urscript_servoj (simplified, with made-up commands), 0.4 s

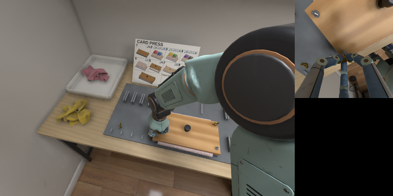R joints -35 26 119 -8 30 -166, 331 246 109, 0 0 -100, -89 -46 1, 12, tips 0 -11 147, 13 7 147, -13 8 147. Torso joints 293. Base. Camera 44 227 738, 60 14 -79, 23 -97 0
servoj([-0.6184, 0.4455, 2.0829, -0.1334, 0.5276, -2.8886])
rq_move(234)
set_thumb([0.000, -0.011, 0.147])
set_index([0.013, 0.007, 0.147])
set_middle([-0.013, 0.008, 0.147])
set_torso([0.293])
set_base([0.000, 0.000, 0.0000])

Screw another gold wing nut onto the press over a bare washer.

servoj([-0.6163, 0.4700, 2.0846, -0.1396, 0.5012, -2.8838])
rq_move(255)
set_thumb([0.000, -0.005, 0.144])
set_index([0.002, 0.004, 0.142])
set_middle([-0.003, 0.003, 0.142])
